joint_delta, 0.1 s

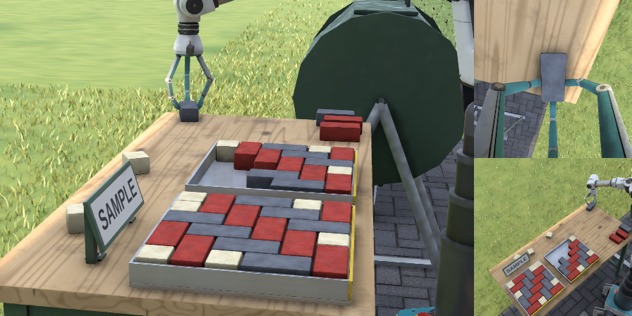R joints 96 58 -115 62 102 -72 36, 607 -611 35, 0 0 -100, 83 -56 0, 51, tips 0 -33 198, 27 18 199, -26 15 199. Torso joints 344. Base. Camera 905 1600 518, -19 -94 -28, -98 19 2

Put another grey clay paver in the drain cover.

R502499501498500496500485t500524493i471478489m529484489 B500500500
